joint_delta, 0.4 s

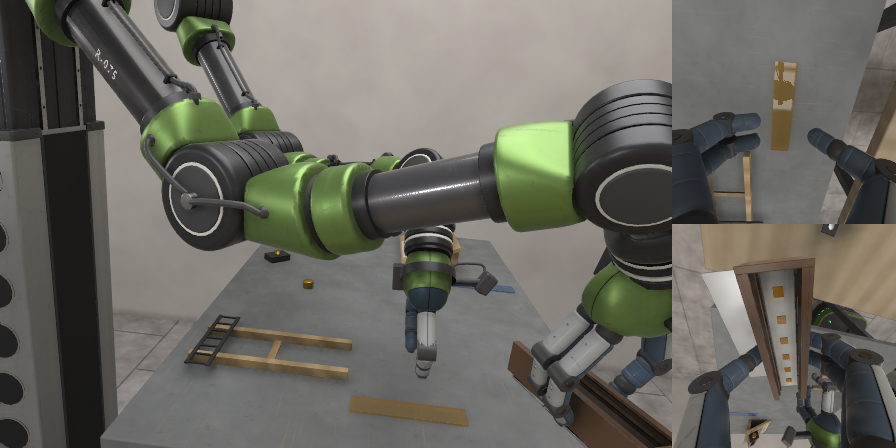R joints 25 43 66 -145 88 -34, 689 -408 161, -11 22 -97, -93 -35 3, 38, tips 0 -26 145, 12 29 146, -12 28 146. L joints -39 38 62 31 -72 125, 565 -235 73, 5 -2 -100, -1 -100 2, 46, tips 0 32 130, 12 -31 130, -12 -31 130. Torso joints 657. Base. Camera 490 -808 408, -8 96 -27, 99 10 7

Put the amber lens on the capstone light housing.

R500500503500502501485t500530487i500476493m500478493 L499504472505500511499t500500500i500500500m500500500 B500500500
